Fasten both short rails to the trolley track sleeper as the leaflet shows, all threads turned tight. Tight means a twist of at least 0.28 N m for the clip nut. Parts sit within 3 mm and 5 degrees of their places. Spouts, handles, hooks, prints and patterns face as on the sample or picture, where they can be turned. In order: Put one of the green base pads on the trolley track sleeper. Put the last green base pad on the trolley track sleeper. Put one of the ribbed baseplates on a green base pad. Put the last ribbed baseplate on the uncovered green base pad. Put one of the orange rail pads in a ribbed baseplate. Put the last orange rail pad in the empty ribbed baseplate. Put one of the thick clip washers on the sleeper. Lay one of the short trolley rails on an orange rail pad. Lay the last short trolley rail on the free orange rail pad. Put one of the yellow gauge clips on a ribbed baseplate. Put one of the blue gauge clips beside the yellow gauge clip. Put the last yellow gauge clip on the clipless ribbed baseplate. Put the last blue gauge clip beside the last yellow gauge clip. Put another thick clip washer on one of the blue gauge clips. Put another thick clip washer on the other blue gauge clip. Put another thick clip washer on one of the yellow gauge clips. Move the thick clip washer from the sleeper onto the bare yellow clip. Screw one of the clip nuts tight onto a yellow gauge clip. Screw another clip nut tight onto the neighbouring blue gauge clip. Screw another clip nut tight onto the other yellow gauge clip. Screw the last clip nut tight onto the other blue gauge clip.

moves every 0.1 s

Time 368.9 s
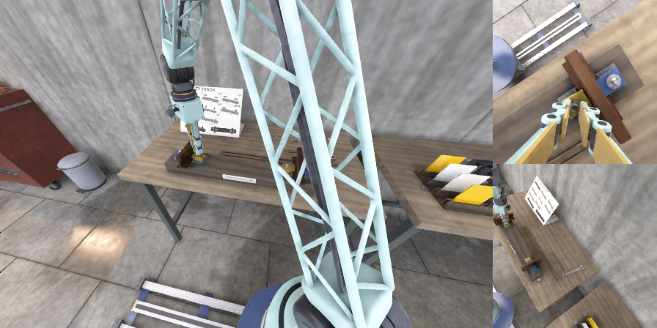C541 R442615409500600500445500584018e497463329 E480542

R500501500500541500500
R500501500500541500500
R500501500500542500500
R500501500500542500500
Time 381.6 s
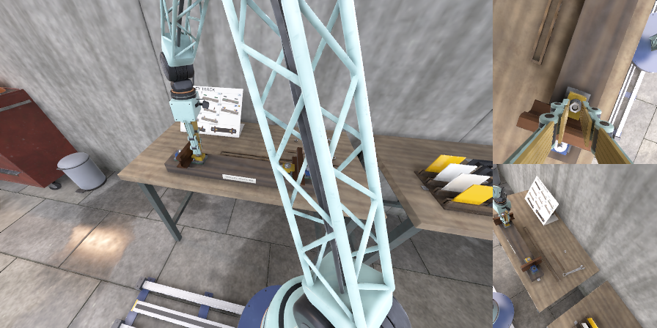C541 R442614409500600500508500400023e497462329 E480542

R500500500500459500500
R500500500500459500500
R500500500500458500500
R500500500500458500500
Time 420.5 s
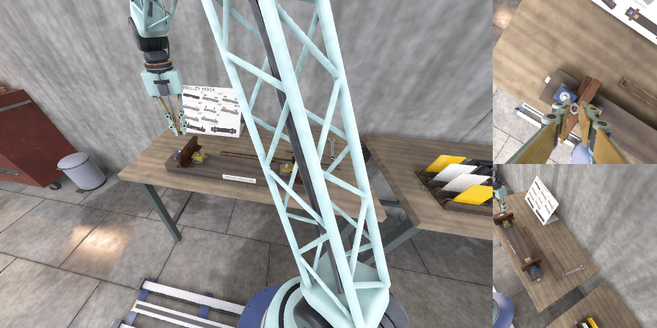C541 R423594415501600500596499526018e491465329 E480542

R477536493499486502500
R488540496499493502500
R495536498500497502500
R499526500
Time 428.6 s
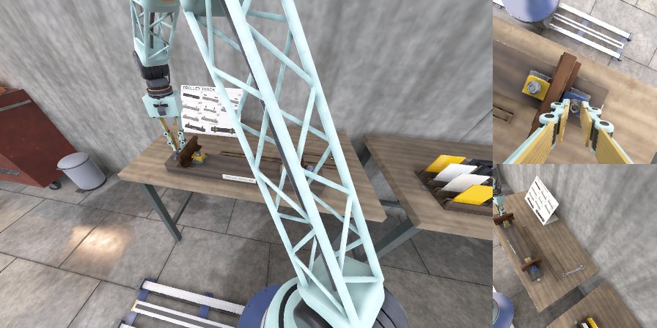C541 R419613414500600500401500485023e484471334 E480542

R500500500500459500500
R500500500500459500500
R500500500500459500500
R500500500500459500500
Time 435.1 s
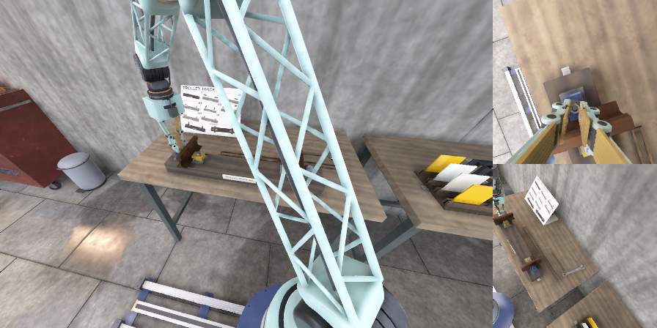C541 R419615414500600500563500578018e483471335 E480542

hold
hold
hold
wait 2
R500497500500485500500
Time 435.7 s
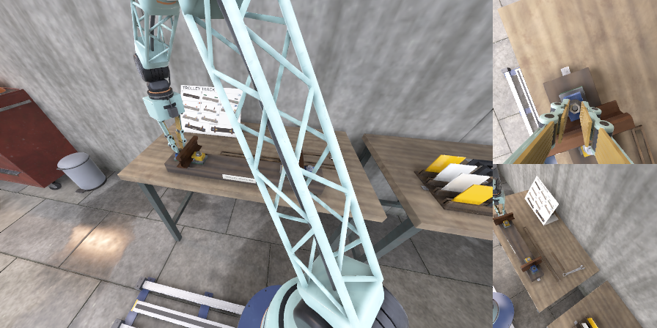C541 R419615414500600500563500578023e483471335 E480542

R500495500500470500500
R500495500500462500500
R500499500500460500500
R500500500500459500500
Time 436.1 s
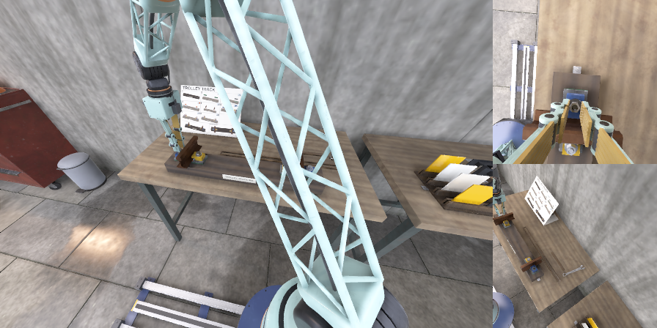C541 R419614414500600500518500598023e483471334 E480542

R500500500500459500500
R500500500500459500500
R500500500500459500500
R500500500500459500500
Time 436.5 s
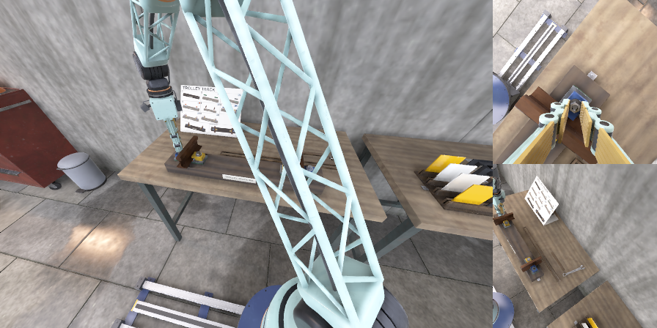C541 R419614414500600500459500591023e483471334 E480542

R500500500500458500500
R500500500500459500500
R500500500500459500500
R500500500500459500500
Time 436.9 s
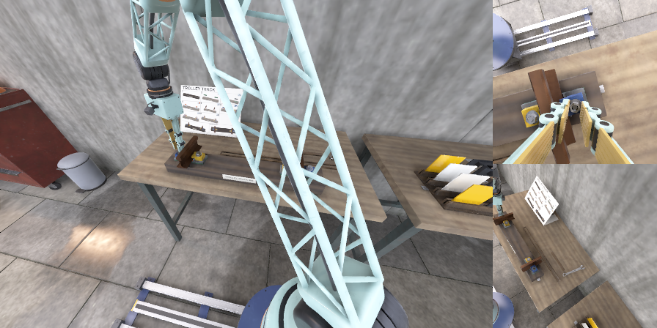C541 R419614414500600500414500551023e483471334 E480542

R500500500500459500500
R500500500500459500500
R500500500500459500500
R500500500500459500500
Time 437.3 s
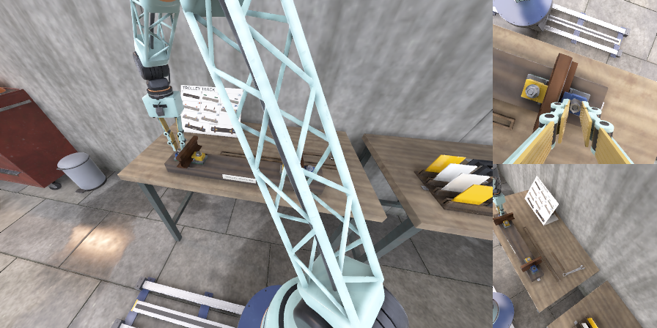C541 R419614414500600500400500493023e484471334 E480542

R500500500500459500500
R500500500500459500500
R500500500500459500500
R500500500500458500500
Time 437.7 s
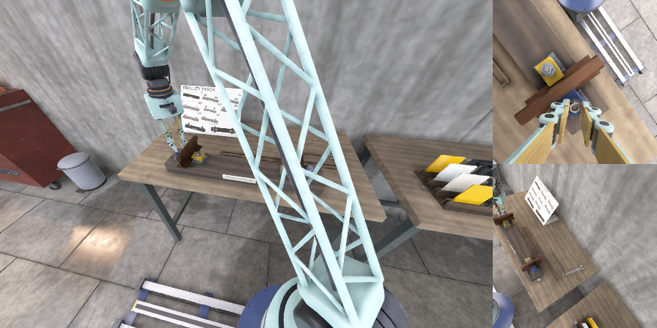C541 R419614414500600500422500438023e484471334 E480542

R500500500500458500500
R500500500500459500500
R500500500500459500500
R500500500500459500500
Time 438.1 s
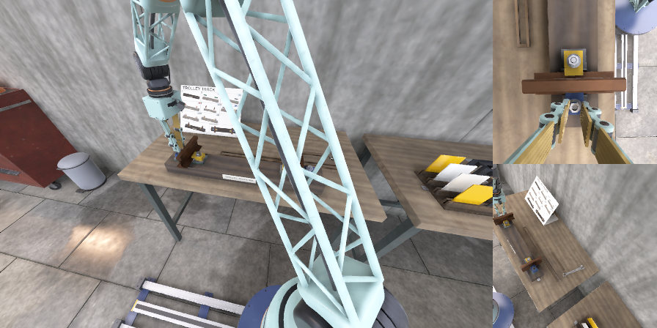C541 R419614414500600500472500404023e484471334 E480542

R500500500501459500500
R500500500501459500500
R500500500500459500500
R500500500500459500500
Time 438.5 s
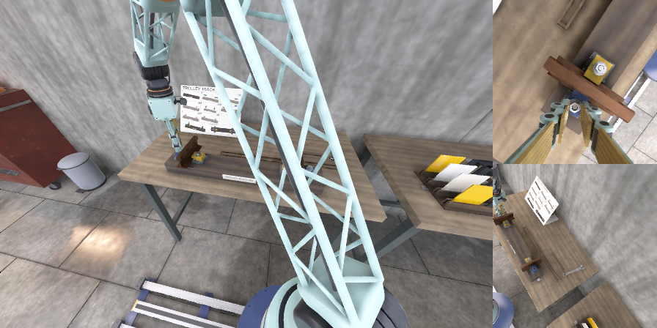C541 R419614414500600500532500405023e484471334 E480542

R500500500500459500500
R500500500500459500500
R500501501500459500500
R500501500500459500500
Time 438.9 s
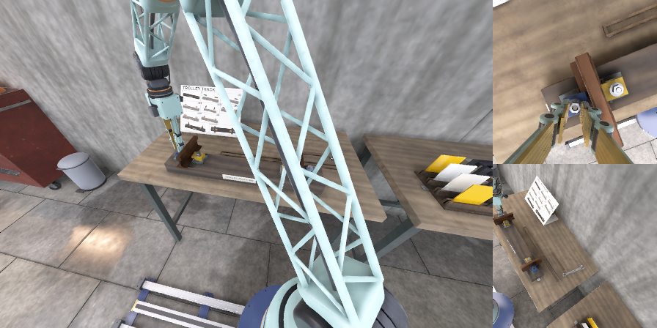C541 R419614414500600500580500440023e483471334 E480542

R500501500500463500500
R500503500500471500500
R500504500500481500500
R500503500500489500485
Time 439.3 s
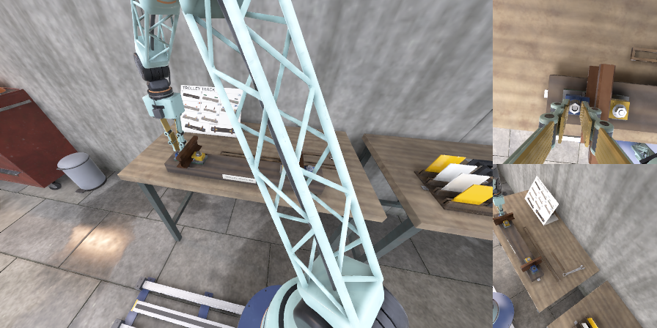C541 R419615414500600500598500479023e483471335 E480542

R500501500500494500500
hold
hold
hold
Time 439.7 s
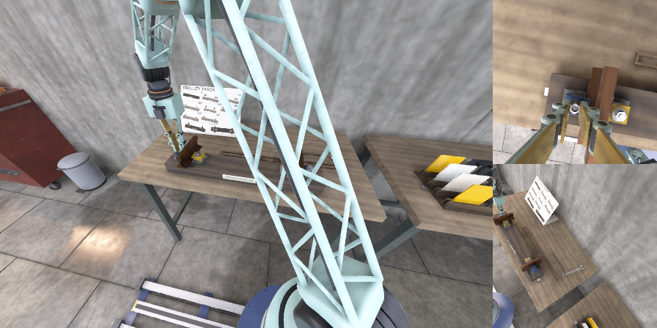C541 R419615414500600500599500485018e483471335 E480542

hold
hold
R500500500500510500500
R500500500500525500500
R500500500500536500500
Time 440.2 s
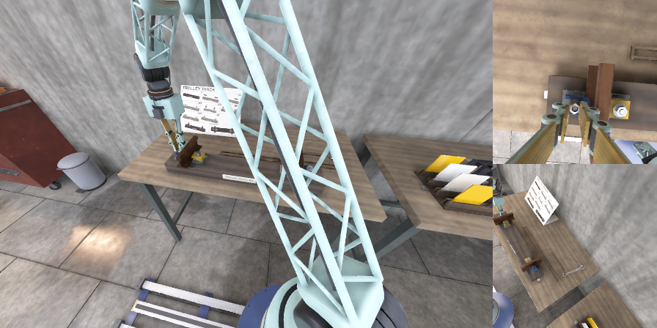C541 R419615414500600500595500468018e483471335 E480542

R500500500500540500500
R500500500500541500500
R500500500500541500500
R500500500500541500500
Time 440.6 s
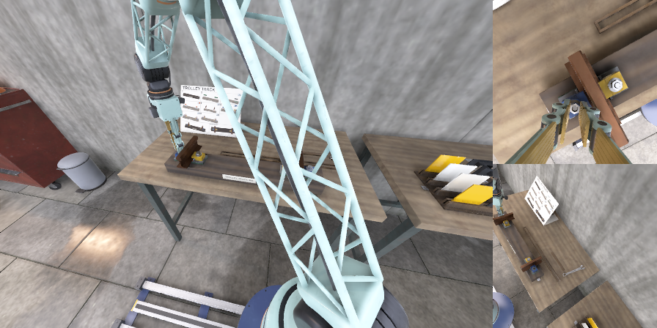C541 R419615414500600500561500421018e483471335 E480542

R500500500500541500500
R500500500500542500500
R500500500500542500500
R500500500500541500500
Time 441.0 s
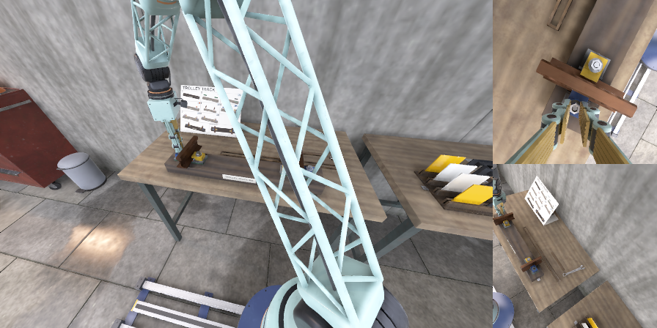C541 R419615414500600500504500400018e483471335 E480542

R500500500500541500500
R500500500500541500500
R500500500500542500500
R500500500500542500500
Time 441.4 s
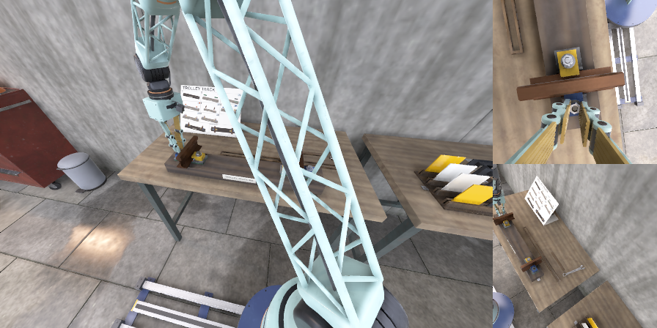C541 R419615414500600500446500416018e483471334 E480542

R500500500500541500500
R500500500500541500500
R500500500500541500500
R500500500500542500500
